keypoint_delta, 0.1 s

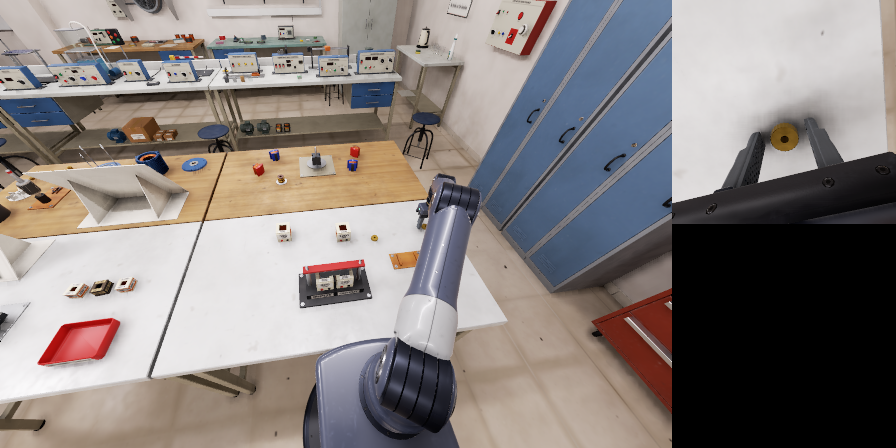R 392 735 654, 0 100 -1, 99 0 14, 48. Base. Head -8 48. Camera 750, 0 74 67, 100 0 0

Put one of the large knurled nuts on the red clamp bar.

R500503500501500500501500500 B500500500
